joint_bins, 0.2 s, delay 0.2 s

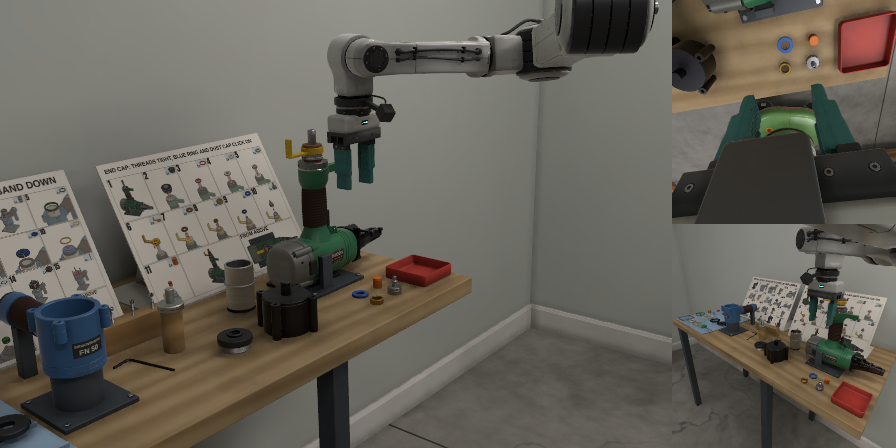R joints 44 78 -94 120 77 -93 63, 791 74 230, 0 0 -100, 23 -97 0, 52. Torso joints 487. Camera -342 912 555, 79 -55 -28, -58 -81 -3

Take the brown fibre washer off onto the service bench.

117 141 143 107 143 121 118 140 127
